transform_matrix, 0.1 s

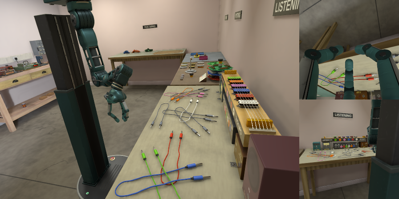R 350 -214 86, 17 -15 -97, 78 63 4, 28, tips 0 -22 152, 19 11 153, -19 11 153. Base. Camera 776 -912 505, -33 87 -38, 94 31 -10
matrix: -0.607 0.776 0.168 0.350 0.763 0.629 -0.148 -0.214 -0.221 0.038 -0.975 0.086; gripper: 0.028; thumb: 0.000 -0.022 0.152; index: 0.019 0.011 0.153; middle: -0.019 0.011 0.153
base: 0.000 0.000 0.000

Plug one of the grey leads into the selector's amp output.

matrix: -0.608 0.776 0.168 0.350 0.762 0.630 -0.148 -0.214 -0.220 0.038 -0.975 0.086; gripper: 0.029; index: 0.020 0.012 0.152; middle: -0.020 0.012 0.152
base: 0.009 0.000 -0.017
